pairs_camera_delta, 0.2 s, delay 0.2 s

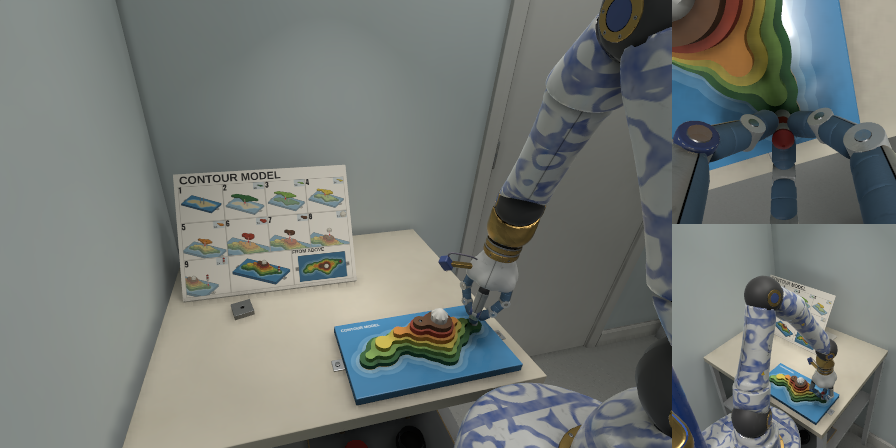R 286 182 684, -8 86 50, 58 -37 73, 8, tips 0 -13 146, 10 6 145, -10 6 146. Base. Camera 529, 1 -89 -46

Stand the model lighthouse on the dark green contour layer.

position x=+0 y=+0 z=+0 grip=+6 thumb thumb_x=+0 thumb_y=-4 thumb_z=+0 index index_x=+3 index_y=+2 index_z=+0 middle middle_x=-3 middle_y=+2 middle_z=+0 | base forward=+0 left=+0 turn_left=+0.0
